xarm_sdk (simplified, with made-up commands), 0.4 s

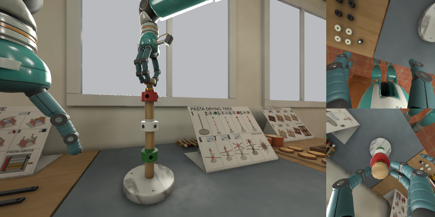R 527 -196 352, -1 0 -100, -58 81 0, 44, tips 0 -31 145, 12 30 147, -12 30 147. L 417 64 191, -1 0 -100, 0 -100 0, 126, tips 0 75 145, 12 -74 147, -12 -74 147. Base. Head -31 0. Camera 186 -46 254, 86 -51 0, -51 -86 0
right.set_servo_cartesian([527.2, -196.2, 351.6, 179.8, -0.6, -144.3])
right.set_gripper_position(297)
right.move_thumb(0.0, -31.2, 145.1)
right.move_index(11.5, 30.2, 146.8)
right.move_middle(-11.5, 29.9, 146.8)
left.set_servo_cartesian([417.5, 63.7, 191.1, 179.8, 0.4, 0.1])
left.set_gripper_position(850)
left.move_thumb(0.0, 75.1, 145.5)
left.move_index(11.5, -74.1, 146.5)
left.move_middle(-11.5, -74.1, 146.5)
base.move(0.0, 0.0, 0.0)
head.move(-30.6, 0.0)

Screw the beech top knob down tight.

right.set_servo_cartesian([527.1, -196.1, 353.1, 179.8, -0.5, -92.7])
right.set_gripper_position(298)
right.move_thumb(0.0, -31.4, 145.2)
right.move_index(11.5, 30.6, 146.7)
right.move_middle(-11.5, 29.6, 146.8)
left.set_servo_cartesian([417.7, 63.7, 192.3, 179.8, 0.3, 0.1])
base.move(0.0, -0.1, 0.0)
